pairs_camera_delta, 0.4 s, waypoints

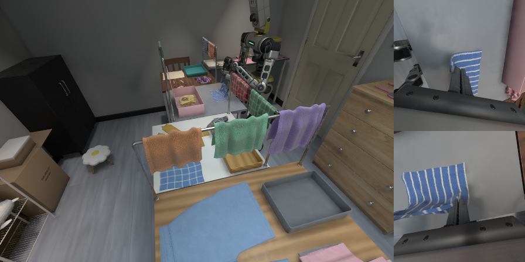R 255 -511 1686, -22 79 57, -19 -61 77, 2. L 290 -403 1529, -23 78 58, -96 -27 -2, 2. Base. Camera 1583, -6 -77 -64

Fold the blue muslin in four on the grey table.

R: position x=-27 y=+8 z=+12 rotation rx=+0.6 ry=+0.5 rz=+0.4 grip=+1 | L: position x=-42 y=+16 z=+5 rotation rx=-1.0 ry=-0.1 rz=-0.3 grip=+1 | base forward=+0 left=+0 turn_left=+0.0
